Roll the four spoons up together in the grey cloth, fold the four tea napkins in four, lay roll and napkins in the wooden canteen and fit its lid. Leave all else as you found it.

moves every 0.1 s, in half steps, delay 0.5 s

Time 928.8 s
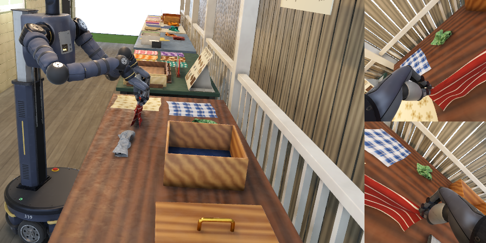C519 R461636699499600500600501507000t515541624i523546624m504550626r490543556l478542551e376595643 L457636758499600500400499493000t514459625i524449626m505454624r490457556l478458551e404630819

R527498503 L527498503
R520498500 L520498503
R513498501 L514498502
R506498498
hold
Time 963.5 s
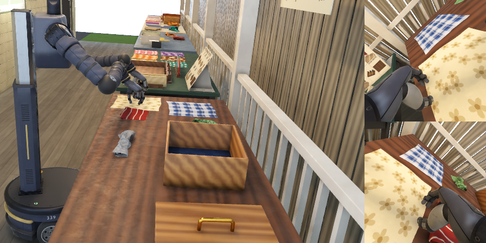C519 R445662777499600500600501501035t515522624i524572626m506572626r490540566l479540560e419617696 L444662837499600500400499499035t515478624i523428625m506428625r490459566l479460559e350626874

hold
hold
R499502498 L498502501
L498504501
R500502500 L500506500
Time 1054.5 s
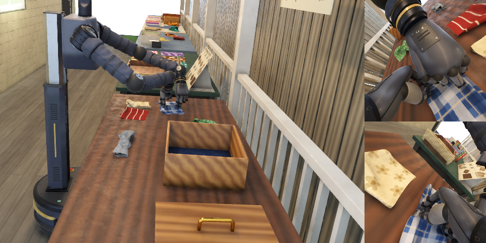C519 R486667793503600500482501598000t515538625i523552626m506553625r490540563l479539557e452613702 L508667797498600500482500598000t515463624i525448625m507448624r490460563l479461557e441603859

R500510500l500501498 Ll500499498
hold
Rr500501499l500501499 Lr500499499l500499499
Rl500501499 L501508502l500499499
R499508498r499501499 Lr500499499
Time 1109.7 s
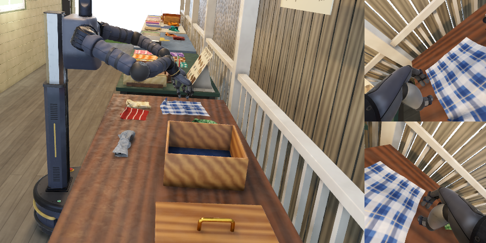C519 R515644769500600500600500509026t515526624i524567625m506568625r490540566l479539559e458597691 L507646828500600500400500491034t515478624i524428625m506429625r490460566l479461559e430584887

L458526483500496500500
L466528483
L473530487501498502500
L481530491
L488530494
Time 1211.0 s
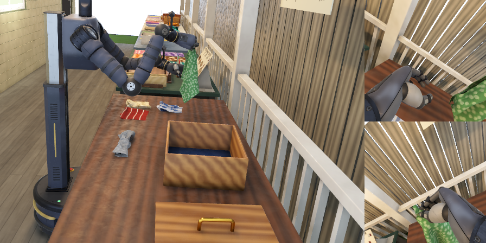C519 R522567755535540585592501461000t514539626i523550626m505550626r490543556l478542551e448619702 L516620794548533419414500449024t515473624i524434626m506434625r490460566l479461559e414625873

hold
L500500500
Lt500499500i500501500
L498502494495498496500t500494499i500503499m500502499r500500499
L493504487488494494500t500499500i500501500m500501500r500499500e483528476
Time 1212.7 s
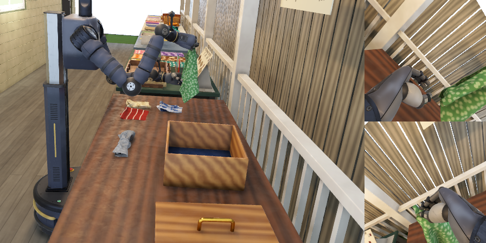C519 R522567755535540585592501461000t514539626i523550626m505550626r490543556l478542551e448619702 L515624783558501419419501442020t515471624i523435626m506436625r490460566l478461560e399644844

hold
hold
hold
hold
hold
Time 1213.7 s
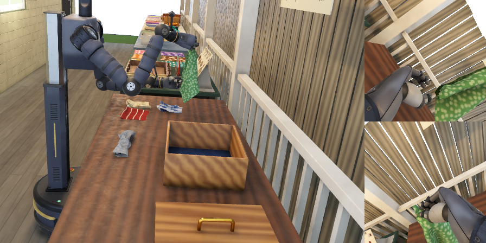C519 R522567755535540585592501461000t514539626i523550626m505550626r490543556l478542551e448619702 L513625780563486424423500436021t515471624i523435626m506436625r490460566l478461560e390648823

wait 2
L501498494
L505498489500502500500e510498503
L507498485e511498502
L507498485e511498495
L507496483e510496490
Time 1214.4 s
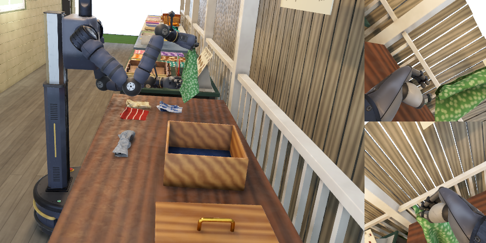C519 R522567755535540585592501461000t514539626i523550626m505550626r490543556l478542551e448619702 L513625780563486424423500436021t515471624i523435626m506436625r490460566l478461560e390648823

L507496483497500500500e510496490
L508496484e512496489
L511496485e513496491
L512492486e517494493
L513492488e517494496
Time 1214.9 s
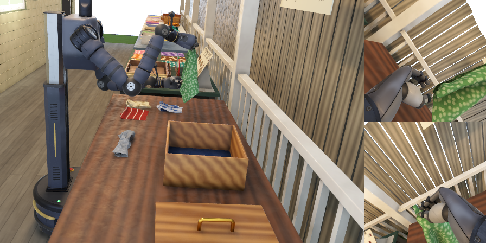C519 R522567755535540585592501461000t514539626i523550626m505550626r490543556l478542551e448619702 L515624776563486423423500437021t515471624i523435626m506436625r490460566l478461560e392648822

L510492493e514496502
L506488498e514498510
L504490499e512498513
L503492500e509498513
Le506498508
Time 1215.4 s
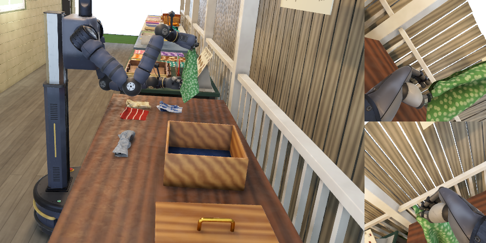C519 R522567755535540585592501461000t514539626i523550626m505550626r490543556l478542551e448619702 L517623772563485423423499437021t515471624i523435626m506436625r490460566l478461560e395646819

L500498500
hold
hold
hold
hold
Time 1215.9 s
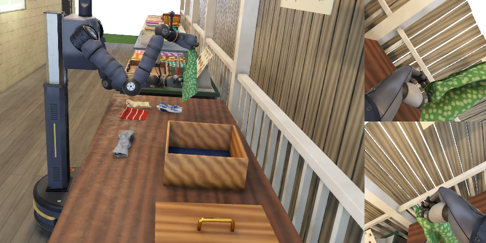C519 R522567755535540585592501461000t514539626i523550626m505550626r490543556l478542551e448619702 L519620771563485424423499437021t515471624i523435626m506436625r490460566l478461560e399645821

Lt500496500i500505500m500504500
Lt500495500i500506500m500505500
Li500506500m500505500
Lt500496500i500506500m500505500
Lt500496500i500506500m500505500
Li500506500m500505500
Lt500496500i500507499m500505500
Lt500496500i500507499m500505500
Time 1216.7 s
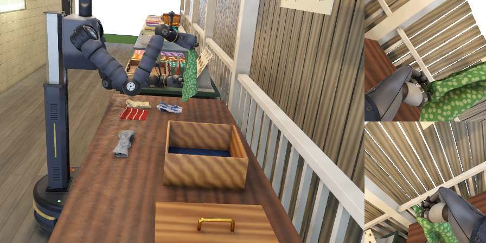C519 R522567755535540585592501461000t514539626i523550626m505550626r490543556l478542551e448619702 L519620771563485424423499437013t515467624i524440626m506439625r490460566l478461560e399645822

Lt500496500i500506499m500506500
Lt500495500m500506500
Lt500494500
Lm500502499
Lt501489497i498504499m499506497r500500499l501500499
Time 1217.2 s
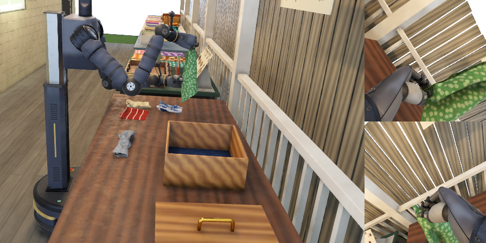C519 R522567755535540585592501461000t514539626i523550626m505550626r490543556l478542551e448619702 L519620771563485424423499437001t515463624i524447626m506446626r490460566l478461560e399645822

Lt502483494i497507497m498510495r500500497l501500497
Lt503478491i497510496m498512493
Li497510496r500500497
Lr500500497l501500498
Li496507497l501499498
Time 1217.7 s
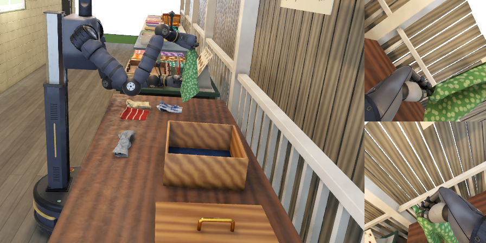C519 R522567755535540585592501461000t514539626i523550626m505550626r490543556l478542551e448619702 L519620771563485424423499437000t514462626i524452625m507449627r490460566l478461560e399645822

Lm502510495r500500497l500500498
Lr500500497l500500498
Ll500500498
Lr500499497l500499498
Ll500499498
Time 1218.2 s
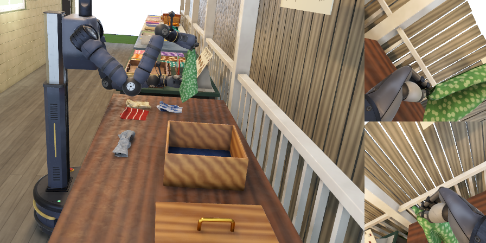C519 R522567755535540585592501461000t514539626i523550626m505550626r490543556l478542551e448619702 L519620771563485424423499437000t513459625i524454624m503451626r490460562l479460556e399645822

hold
Lr500499499l500499499
Ll500499499
Lr500499499
Lr499499499
Lr499498499
hold
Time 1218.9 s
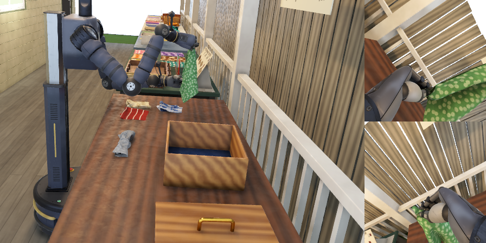C519 R522567755535540585592501461000t514539626i523550626m505550626r490543556l478542551e448619702 L519620771563485423423499437000t513459625i524454624m504451626r490459557l478459552e399645822

L500498503503502500500
R502500499 L500494507508502501500
R503502498 L502492513511502502500
R505504497 L503490518514504502500
R507506495500498500500 L502486520520504503500
R507508493 L503484525523504505500
R507508493500498500500 L504484526525504507500t504481493
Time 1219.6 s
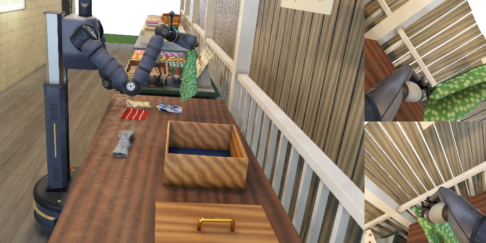C519 R522567755535540585592501461000t514539626i523550626m505550626r490543556l478542551e448619702 L519620771563486423422499437000t513459625i524454624m504451626r490457556l478458551e399645823

R507508493 L503484525523506505500
R507508493 L504480522525506504500
R507508493500498500500 L504478522526506506500
R507510493 L505478521525506507500e541440564
R507510493497498500500 L506478518523504505500e538440556
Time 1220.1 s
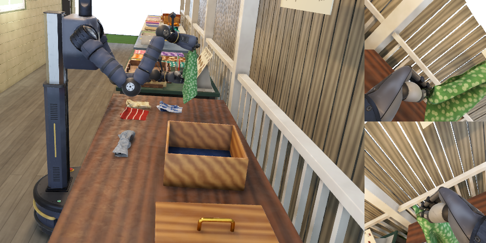C519 R524568754534540585593501462000t514539626i523550626m505550626r490543556l478542551e448619701 L520618776560501420420507440000t513459625i524454624m504451626r490457556l478458551e408641843

R505510494 L504474517525504504500e535442546
R504510492500498500500 L503472515526506506500
R504512492 L504472512526506506500
R506512491 L505472511525506504500
R506514491500498500500 L505472511523506505500
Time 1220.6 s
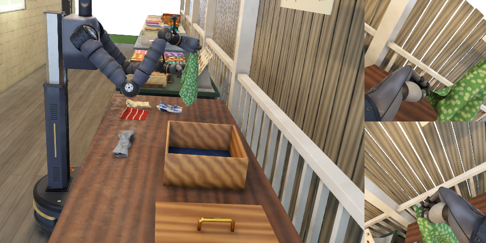C519 R526571752533540586593501464000t514539626i523550626m505550626r490543556l478542551e447620700 L521613783555523420417516447000t513459625i524453624m504451626r490457556l478458551e419627863

R506514491 L504470509525504507500
R506512491 L504468509526504506500
R504512492500498500500 L505468507525506504500
R503514490 L505470507525506504500e524438510
R504516492 L506470508525504507500
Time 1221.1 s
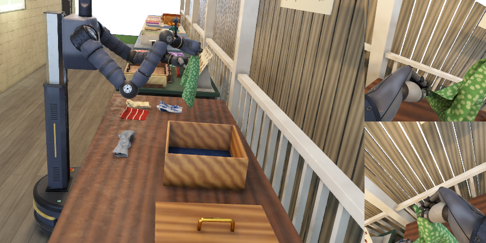C519 R527574750532541586594500465000t514539626i523550626m505550626r490543556l478542551e445621699 L522607787550544426414524456000t513459625i524453625m504451626r490457556l478458551e428611873

R504514492500498500500 L506468508525504507500
R506512491 L503468505525506504500
R506514491 L503470505525506504500
R504514492500498500500 L505470507523504505500
R504512492 L505472507523504505500
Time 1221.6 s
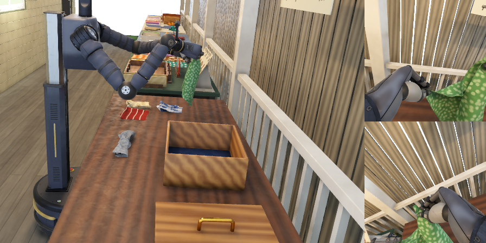C519 R529578747530541586594500467000t514539626i523550626m505550626r490543556l478542551e443623697 L523599790544563437410529467000t513459625i524453625m504451626r490457556l478458551e435595877

R504512492 L505474507521504505500
R503510493 L503478505517504503500
R502506496500498500500 L502484503514502502500
R500504497 L501490502508502501500
L500496500
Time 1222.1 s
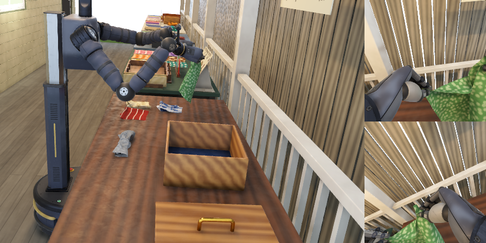C519 R530582745529541587595500468000t514539626i523550626m505550626r490543556l478542551e442624696 L524592792538579452408531478000t513459625i524453625m504451626r490457556l478458551e440582876

R500500500
hold
hold
hold
hold
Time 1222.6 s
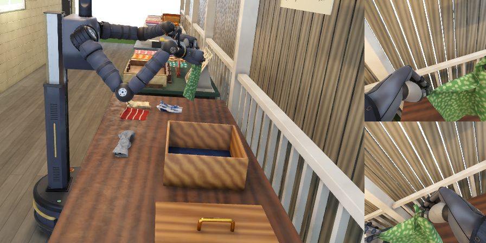C519 R531584743528541587595500470000t514539626i523550626m505550626r490543556l478542551e441625695 L525587794534586463406531485000t513459625i524453625m504451626r490457556l478458551e442574874

hold
hold
hold
hold
hold
